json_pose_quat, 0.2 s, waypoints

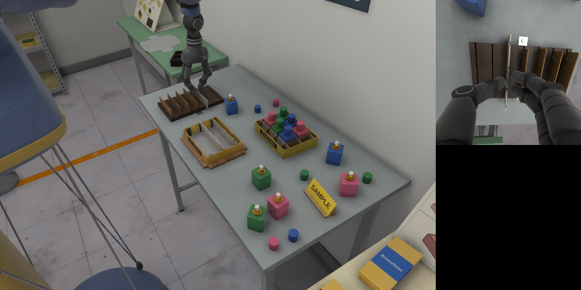R 767 178 77, -8 2 -100, -96 27 9, 9, tips 0 -17 177, 15 15 178, -15 15 178. Base. Camera 39 -762 748, 50 58 -65, 71 -70 -8
{"arm": {"position": [0.767, 0.178, 0.077], "rotation": [0.026, 0.604, -0.796, -0.034], "gripper": 0.009, "thumb": [0.000, -0.017, 0.177], "index": [0.015, 0.015, 0.178], "middle": [-0.015, 0.015, 0.178]}, "base": [0.000, 0.000, 0.000]}

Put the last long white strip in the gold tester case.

{"arm": {"position": [0.767, 0.177, 0.063], "rotation": [0.022, 0.604, -0.796, -0.033], "index": [0.015, 0.015, 0.177]}, "base": [0.000, 0.000, 0.001]}
